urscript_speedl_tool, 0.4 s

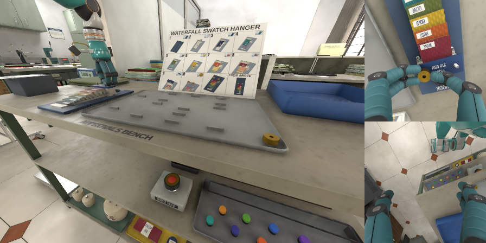R 308 -118 -108, 0 100 -1, -74 1 67, 126, tips 0 -75 146, 12 74 147, -12 74 147. L -292 91 492, 0 100 0, -77 0 64, 15, tips 0 17 128, 12 -16 130, -12 -16 129. Base. Camera 138, 0 45 89, 100 0 0

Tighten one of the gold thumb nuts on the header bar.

speedl(in_tool([0.000, 0.000, 0.000, 0.00, 0.00, 0.00]), a=5) # right
rq_move(0) # right
set_thumb([0.000, 0.000, 0.000]) # right
set_index([0.000, 0.000, 0.000]) # right
set_middle([0.000, 0.000, 0.000]) # right
speedl(in_tool([-0.002, -0.001, 0.001, 0.00, 0.00, 2.23]), a=5) # left
rq_move(255) # left
set_thumb([0.000, -0.004, -0.001]) # left
set_index([0.000, 0.004, 0.001]) # left
set_middle([0.000, 0.004, 0.001]) # left
set_base([0.000, 0.000, 0.000])
